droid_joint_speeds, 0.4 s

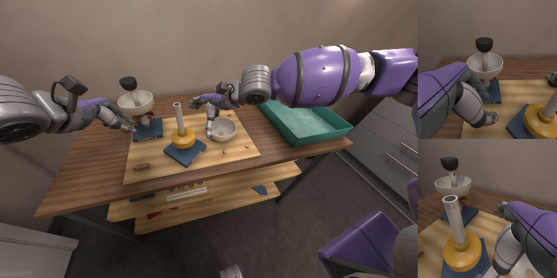R joints 136 65 -116 120 -116 33 -100, 529 -142 136, 2 53 -85, 100 0 2, 96, tips 14 -36 107, 21 129 108, 4 129 109, -13 129 106. L joints 114 50 -80 120 -125 61 -87, 541 51 182, 6 -53 -85, -100 -10 0, 16, tips 15 -25 124, 15 -69 126, 7 -44 74, -10 -40 66. Torso joints 367. Base. Head -24 47. Camera 178 -32 446, 62 -27 -73, -40 -92 0

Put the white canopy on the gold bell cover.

[-0.01, 0.26, -0.19, -0.42, 0.79, -0.22, -1.19, 0.00, 0.001, 0.013, 0.009, 0.000, -0.010, 0.008, 0.000, -0.010, 0.008, 0.001, -0.006, 0.004, -0.02, 0.00, -0.01, 0.00, -0.01, -0.01, 0.00, 0.83, 0.000, 0.000, 0.000, 0.000, 0.000, 0.000, 0.000, 0.000, 0.000, 0.000, 0.000, 0.000, 0.005, 0.000, 0.000, 0.000, 0.00, 0.00]
